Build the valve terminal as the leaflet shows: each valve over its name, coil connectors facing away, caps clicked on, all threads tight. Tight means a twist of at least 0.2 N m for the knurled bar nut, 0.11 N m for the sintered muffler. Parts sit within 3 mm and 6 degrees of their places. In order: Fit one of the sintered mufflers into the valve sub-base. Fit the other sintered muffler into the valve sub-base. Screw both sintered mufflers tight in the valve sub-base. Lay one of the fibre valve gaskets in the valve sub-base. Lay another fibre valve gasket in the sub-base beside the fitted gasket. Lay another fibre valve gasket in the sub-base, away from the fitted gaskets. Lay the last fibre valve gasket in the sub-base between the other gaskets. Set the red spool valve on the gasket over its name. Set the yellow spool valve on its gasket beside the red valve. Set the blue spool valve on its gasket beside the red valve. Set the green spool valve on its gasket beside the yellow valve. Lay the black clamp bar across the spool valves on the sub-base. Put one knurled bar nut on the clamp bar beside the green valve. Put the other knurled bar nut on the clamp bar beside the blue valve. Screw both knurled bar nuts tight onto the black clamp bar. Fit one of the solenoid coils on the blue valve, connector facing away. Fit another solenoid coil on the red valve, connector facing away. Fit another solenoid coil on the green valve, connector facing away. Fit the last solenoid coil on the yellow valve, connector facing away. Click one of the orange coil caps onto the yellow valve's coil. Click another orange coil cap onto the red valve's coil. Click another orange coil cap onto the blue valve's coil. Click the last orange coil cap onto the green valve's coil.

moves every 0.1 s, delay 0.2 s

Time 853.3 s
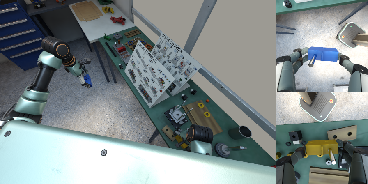C560 R559679270501600500450500587071t500455645i512544646m488544646e544620191 L420629346509599508536505407071t500547646i512458646m488458647e387604275

hold
hold
B501502500
B502503500
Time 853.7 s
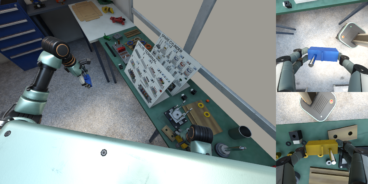C560 R559679269501600500450500587071t500455645i512544646m488544646e543619191 L420629346509599509536505407071t500547646i512458646m488458647e387604275

hold
hold
B501501500
B502502500
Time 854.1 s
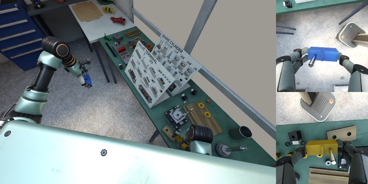C560 R559679269501600500450500587071t500455645i512544646m488544646e543619191 L420629346509599508536505407071t500547646i512458646m488458647e387604275

B502503500
B502503500
B503504500
B504505500
